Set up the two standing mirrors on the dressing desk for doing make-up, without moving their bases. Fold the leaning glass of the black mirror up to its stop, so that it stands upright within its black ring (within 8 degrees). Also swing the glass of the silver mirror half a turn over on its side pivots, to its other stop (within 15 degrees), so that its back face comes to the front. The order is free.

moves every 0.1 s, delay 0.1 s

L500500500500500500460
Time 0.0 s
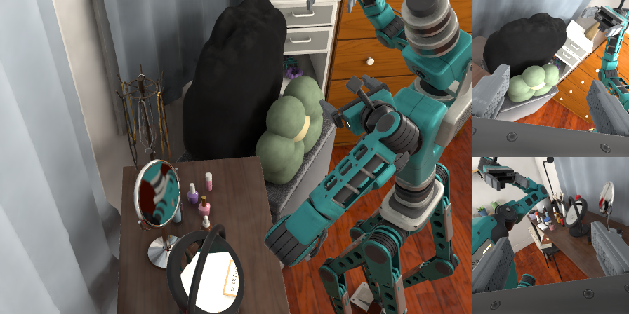C546 R564691566467515407407513535094e627742615 L563690478474534591586466537094e532726408

L492502496498498499460
L480504489495494498460
L468507483493491497500
L459509479491489496460
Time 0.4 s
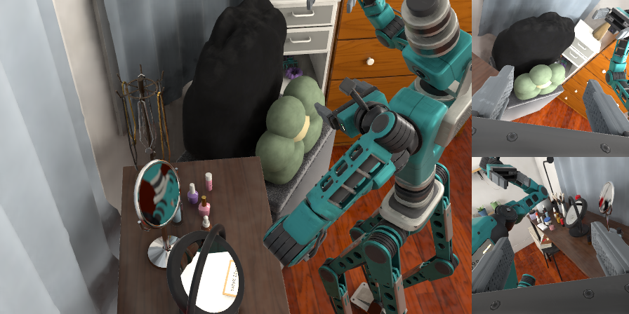C546 R564691566467515407407513535094e627742615 L555691474469540586582466546075e531728409

L459509480491488496460
L465509484492490497460
L470508487493491497460e507508494
L470507488493491497460e517507484
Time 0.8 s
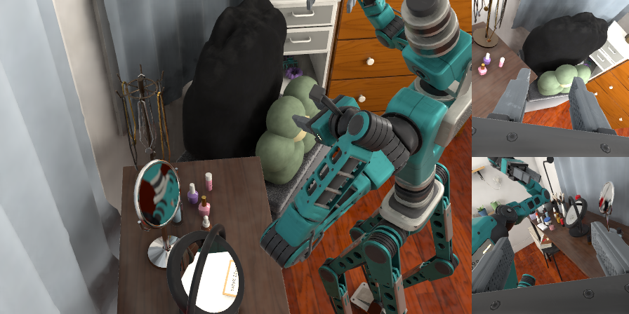C546 R564691566467515407407513535094e627742615 L539695467460552576572468561039e531733409

L466508487493490497461e519506483
L462510487492489497500e515505487
L457512488491489497500e512502490
L453513489490488497500e508498493
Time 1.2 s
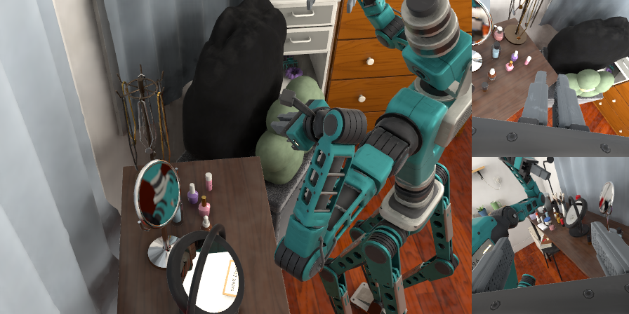C546 R564691566467515407407513535094e626742615 L522700461453562562561472574003e538734403

L451515490490487496500e505495495
L450515492490487496500
L451516494490487497500
L452517496491487497500
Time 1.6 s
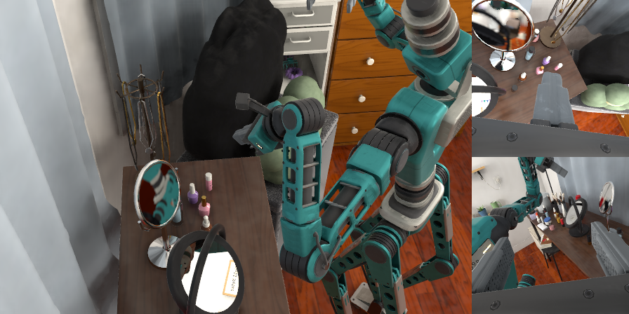C546 R564691566467515407407513535094e627742615 L501707458447574542544481588000e539731402

L452518497491488496500
L452518497491488496500
L453518498491488497500
L454518498491488497500
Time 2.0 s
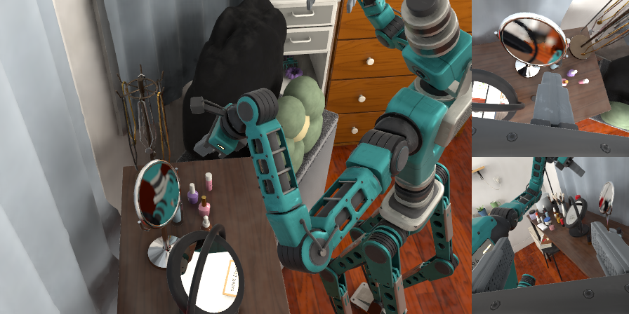C546 R564691566467515407407513535094e627742615 L480715456447582522527491596000e538723402

L461516498492490498500
L470512499494493499500
L483507500496496500500
L494502500
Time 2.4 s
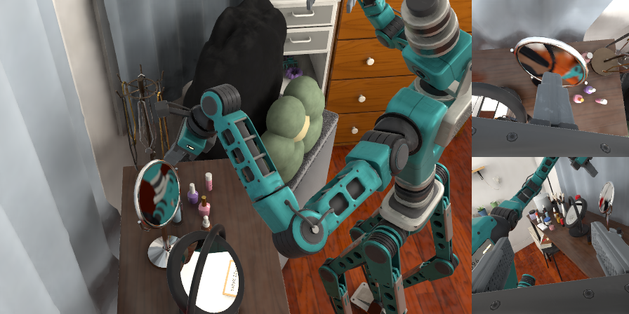C546 R564691566467515407407513535094e627742615 L467720456448585508515500599000e535715404

hold
hold
hold
hold
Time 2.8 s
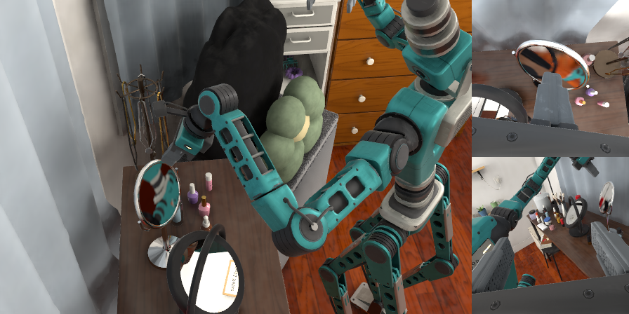C546 R564691566467515407407513535094e627742615 L467720456447585508515501599000e535715404

L496514502501500499500
L490529505501500498500
L482537508500500498500
L477535510500500498500
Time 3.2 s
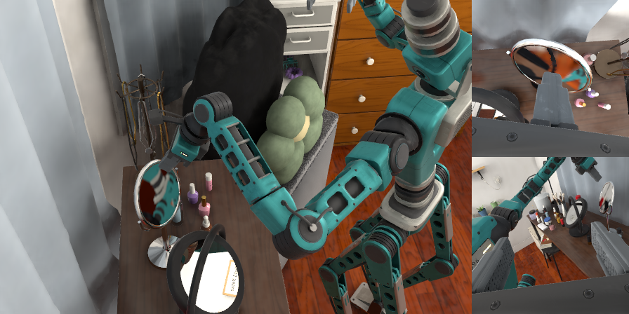C546 R564691566467515407407513535094e627742615 L463731458449586508515500599000e535716404

L477525510500500498500
L479515510
L479511509500500499500
L479513509500500498500
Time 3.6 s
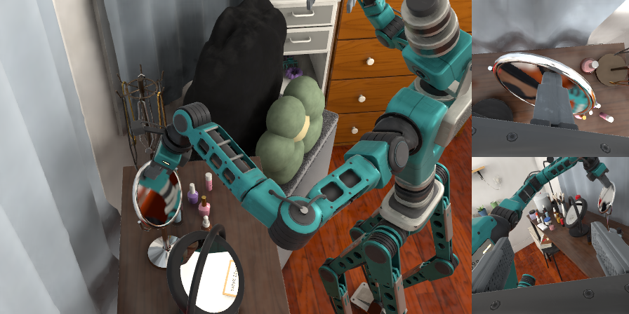C546 R564691566467515407407513535094e627742615 L453739462452587508515499599000e531709408

L481516509500500498500
L484519508500500498500e490494513
L487523506499500498500e491497512
L491525504499500497500
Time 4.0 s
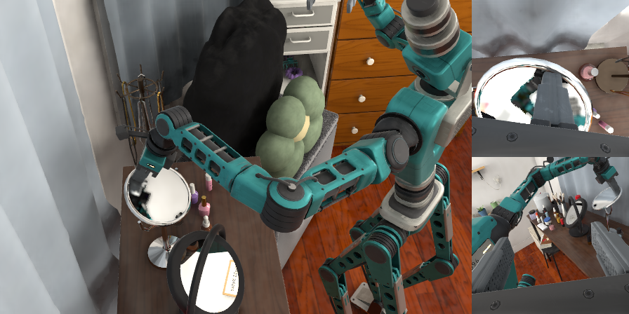C546 R564691566467515407407513535094e627742615 L446748465455589507515500599000e527705415

L495524502500500497500
L500520500500500498500
L505503498
L511486495500500502500
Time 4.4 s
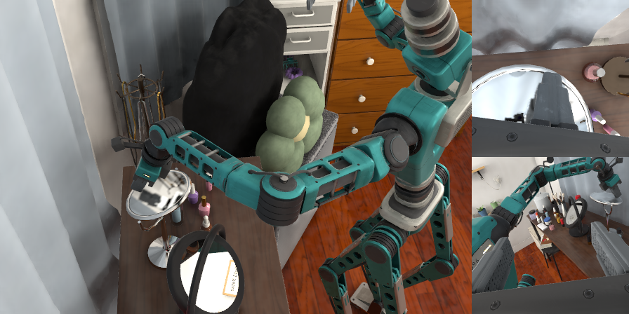C546 R564691566467515407407513535094e626742615 L445755465458591507515500599000e526705416

L520472491501500503500
L528467488501500504500
L533467485500500504500
L537470483500500504500
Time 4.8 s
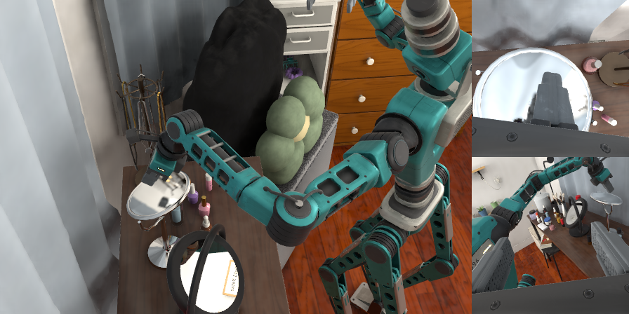C546 R564691566467515407407513535094e626742615 L457742460453588508515499599000e533713406

L541476482501500504500
L543482481501500504500e518538487
L543491481500500503500e518537491
L541501482499500503500e519538494
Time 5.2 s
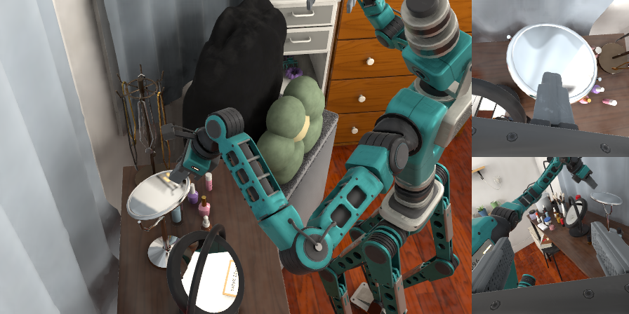C546 R564691566467515407407513535094e626742615 L475734452447584509515499599000e541730400

L533513485500500503500
L524526489500499502500
L511534495500499502500
L498536501500500502500
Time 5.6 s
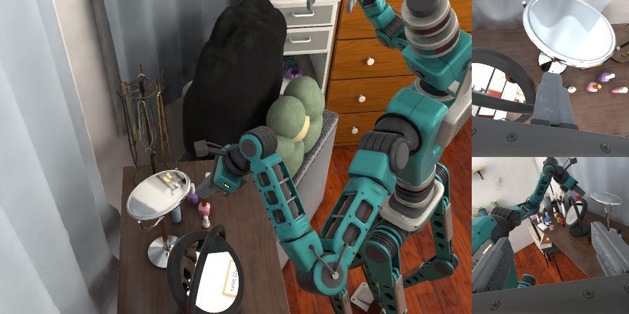C546 R564691566467515407407513535094e626742615 L485743448443581509515499599000e551747399

L484530507500500503500
L475520511500500503500
L477504510
L483490507
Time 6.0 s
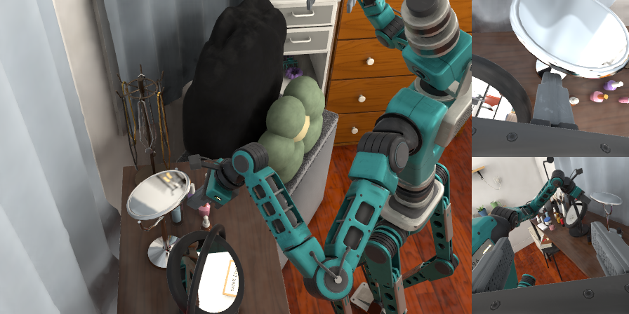C546 R564691566467515407407513535094e626742615 L477752451440580509515500599000e551747399

L487481506
L488478505500500499500
L487479506500500498500
L485481507500500498500
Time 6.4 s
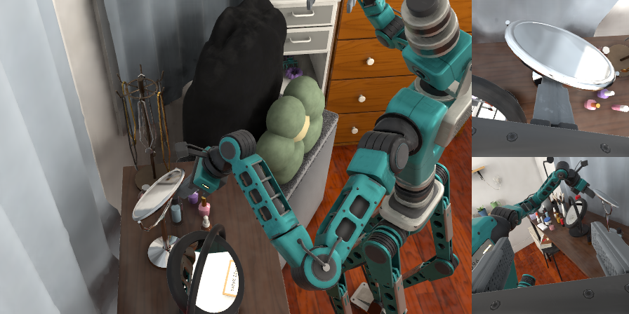C546 R564691566467515407407513535094e626742615 L471743454441581509515500599000e543737400

L483484507500500498500
L481487508500500498500
L479492509500500498500
L479495509500500498500
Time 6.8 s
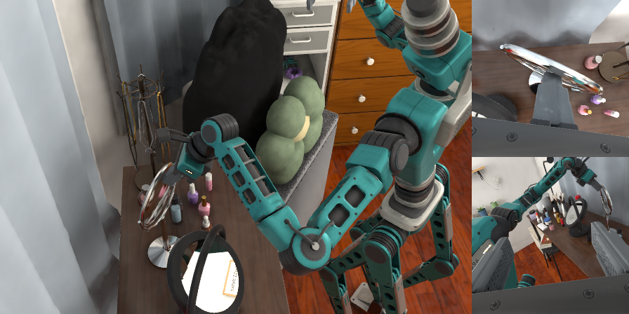C546 R564691566467515407407513535094e626742615 L463738458444583509515500599000e537724403

L482499508500500498500
L486500506
L492501503
hold
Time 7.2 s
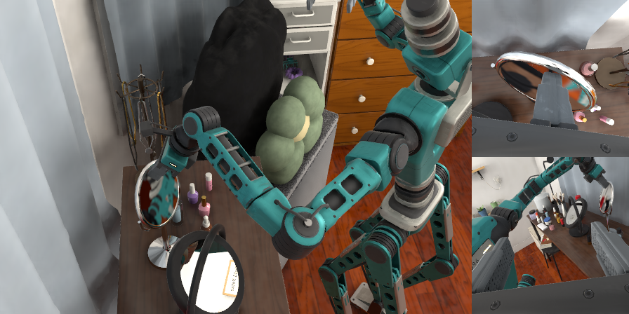C546 R564691566467515407407513535094e626742615 L457738460446584509514499599000e534716405

L500500500
hold
L502499499
L514495494500501499500
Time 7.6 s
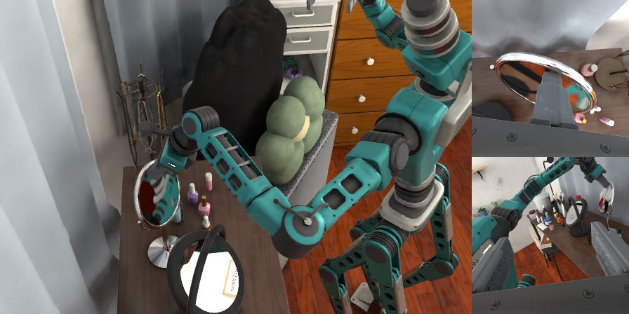C546 R564691566467515407407513535094e626742615 L457737460446584509515499599000e534716405

L528491488500502499500
L540491482500502500500
L547494477499502500500e517545493
L549499474499502500500e521543494
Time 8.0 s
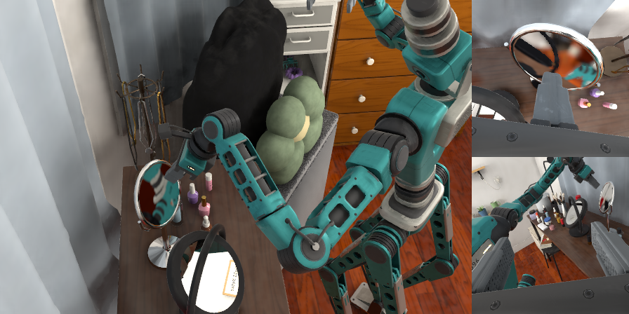C546 R564691566467515407407513535094e626742615 L473734453446584510518499598000e540732402

L548504471500502499500e526538494
L545509468500502499500e533533491
L542514466499502499500e541528489
L539519465499503499500e549524488
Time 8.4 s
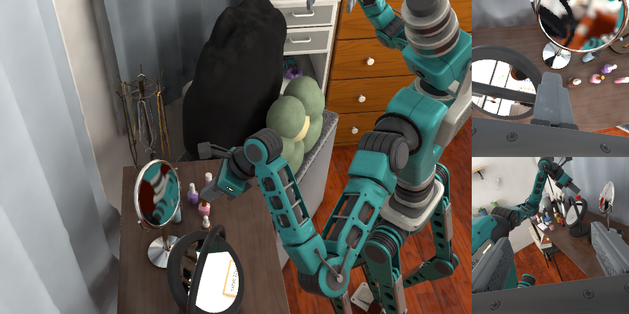C546 R564691566467515407407513535094e626742615 L493737439446583512521499598000e554748398

L536522463e558520489
L531528462499502499500e566516491
L526533463499502499500e569511495
L521538465500502499500e562514505
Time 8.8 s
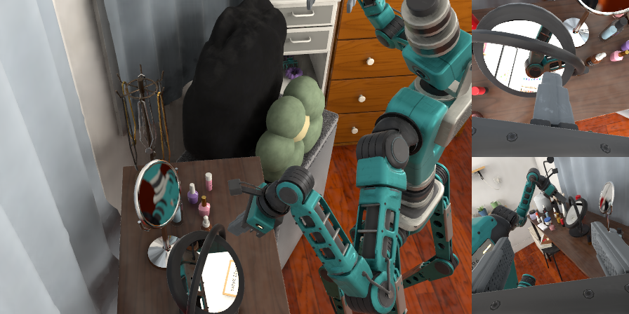C546 R564691566467515407407513535094e626742615 L506749423447584513525500597000e582755394

L516539468500502500500
L510536476500502500500
L505529483
L502516491
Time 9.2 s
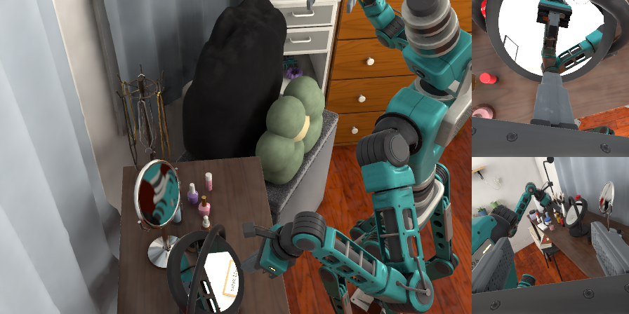C546 R564691566467515407407513535094e627742615 L511764412448584515527500596000e598762400

hold
hold
L500500500
L500503500
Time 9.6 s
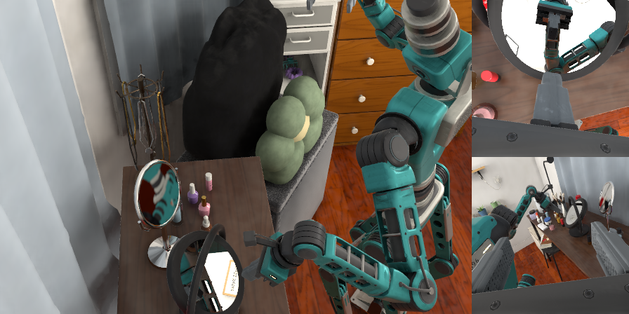C546 R564691566467515407407513535094e627742615 L511766411448584515527500596000e599763401

L501515500
L500529501500501502500
L498542502500501503500
L495547503500500503500
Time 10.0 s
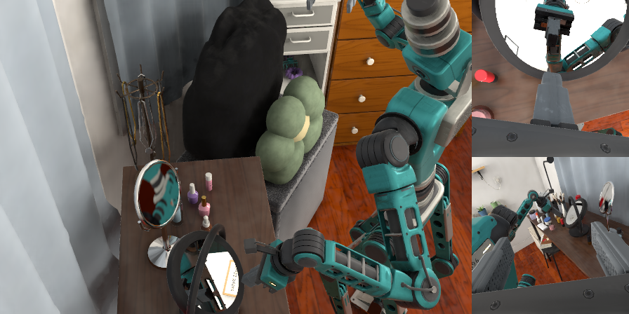C546 R564691566467515407407513535094e627742615 L511777412446583515528500596000e605768406

L491541504501500502500
L488531504501500502500
L487522503501500504500
L488518503501500505500
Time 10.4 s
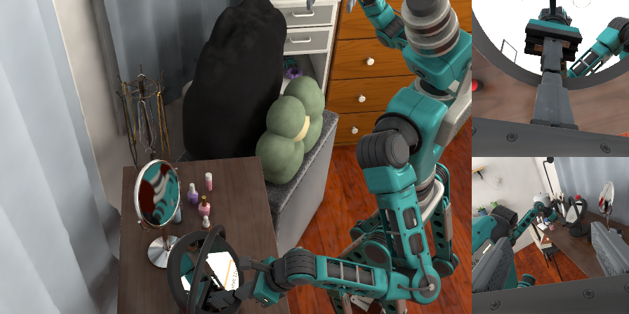C546 R564691566467515407407513535094e627742615 L506792413442580517528500596000e606773413

L487516504501500506500
L486515504502500506500
L484514504502500506500
L483512505502500506500
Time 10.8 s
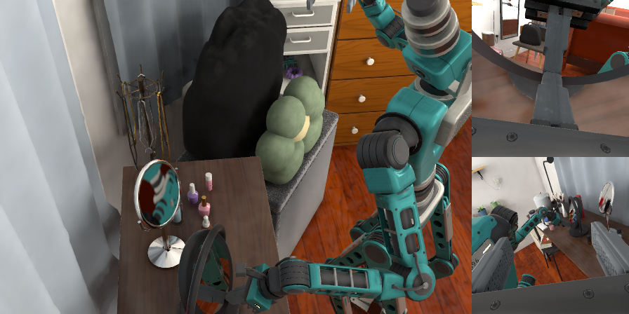C546 R564691566467515407407513535094e627742615 L500799415435574519528500596000e605778417

L484509505501500505500
L487506504501500504500
L492503502
hold
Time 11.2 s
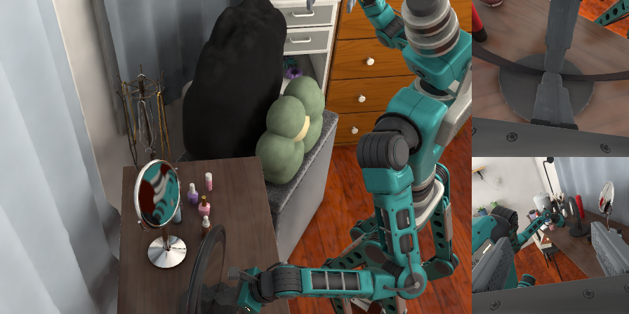C546 R564691566467515407407513535094e627742615 L494802417431570520528500596000e602780420

hold
hold
L513493496
L526484493500499500540
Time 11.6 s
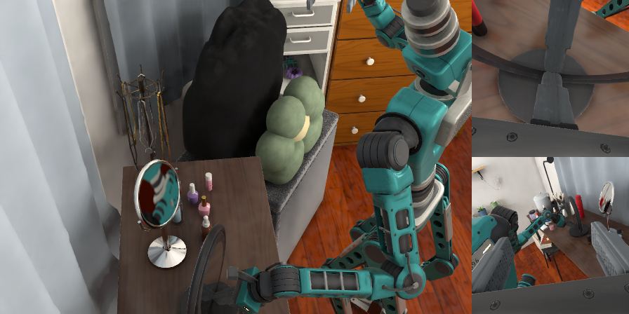C546 R564691566467515407407513535094e627742615 L496801416431570520528500596000e604779419

L534473491499499497540
L534465491498500493540e518483486
L531460491498500491540
L527459492498500491540
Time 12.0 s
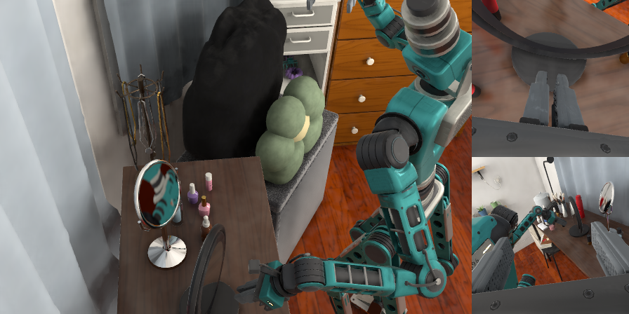C546 R564691566467515407407513535094e627742615 L511786412437576517527501596020e613772414

L521464495498500492540
L514472497499500494540
L507484498499500496540
L502495499500500498540
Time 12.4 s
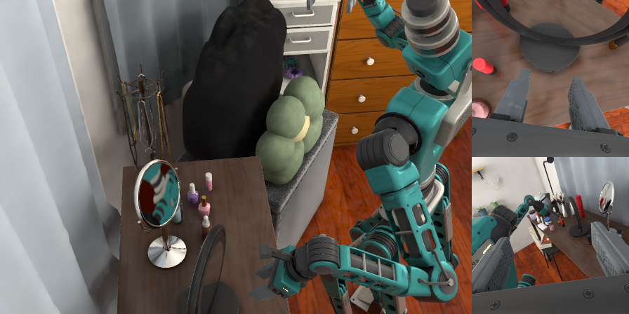C546 R564691566467515407407513535094e627742615 L517774410444582515527500596056e613765407

L500500500500500500538
hold
hold
hold
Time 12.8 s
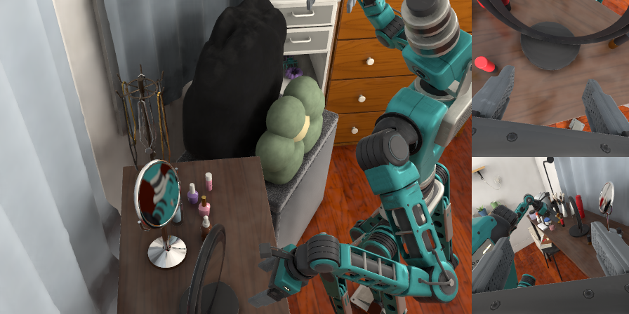C546 R564691566467515407407513535094e627742615 L517774410444582515527500596092e613765407

hold
hold
hold
hold
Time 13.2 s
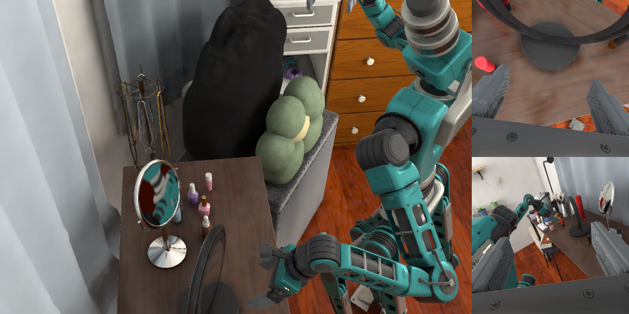C546 R564691566467515407407513535094e627742615 L517774410444582515527500596094e613765407

hold
hold
hold
hold
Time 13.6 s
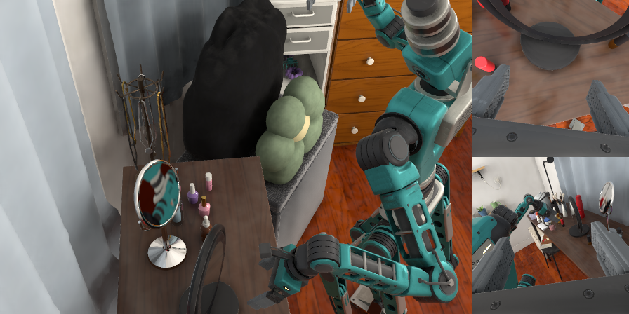C546 R564691566467515407407513535094e627742615 L517774410444582515527500596094e613765407

hold
hold
hold
hold
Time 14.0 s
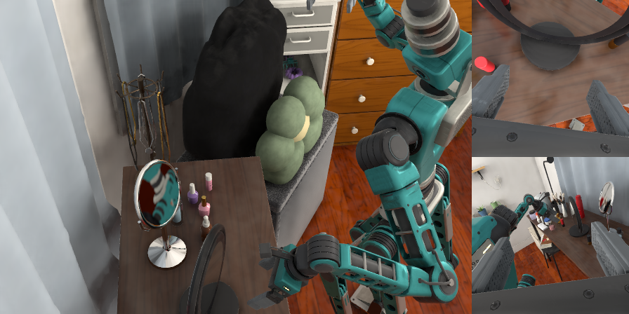C546 R564691566467515407407513535094e627742615 L517774410444582515527500596094e613765407

hold
hold
hold
hold
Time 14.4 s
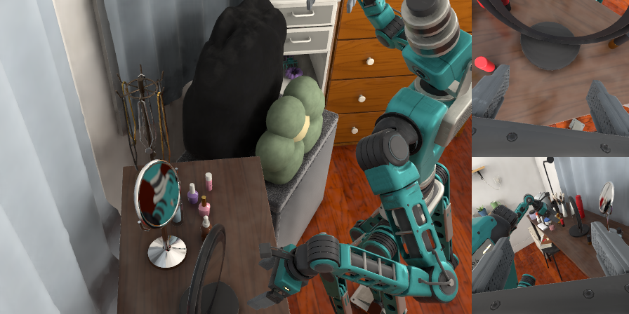C546 R564691566467515407407513535094e627742615 L517774410444582515527500596094e613765407

done
